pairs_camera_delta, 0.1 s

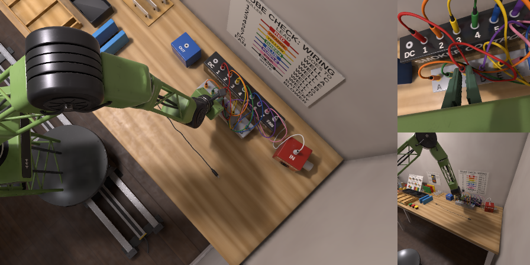R 82 -135 1146, 47 -29 83, 68 72 -14, 10. Camera 1188, -3 -17 -99

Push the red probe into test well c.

position x=+0 y=+2 z=+15 rotation rx=-0.5 ry=+0.0 rz=+0.4 grip=-10
